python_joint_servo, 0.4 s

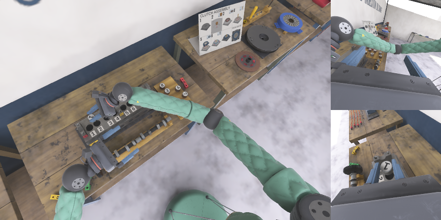R joints 58 14 -50 84 -101 62 -29, 894 175 195, 16 82 -55, 98 -19 0, 34. L joints 37 48 -31 121 119 -46 136, 668 103 313, 9 -99 -7, -100 -9 3, 110. Torso joints 577. Base. Camera 481 118 983, 28 -30 -91, -59 -80 8
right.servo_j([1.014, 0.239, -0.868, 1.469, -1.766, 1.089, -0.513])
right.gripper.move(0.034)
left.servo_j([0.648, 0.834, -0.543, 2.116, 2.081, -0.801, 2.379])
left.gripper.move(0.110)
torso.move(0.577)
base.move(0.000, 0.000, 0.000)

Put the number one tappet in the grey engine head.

right.servo_j([0.994, 0.182, -0.903, 1.408, -1.778, 1.048, -0.557])
right.gripper.move(0.025)
left.servo_j([0.650, 0.834, -0.545, 2.117, 2.079, -0.800, 2.381])
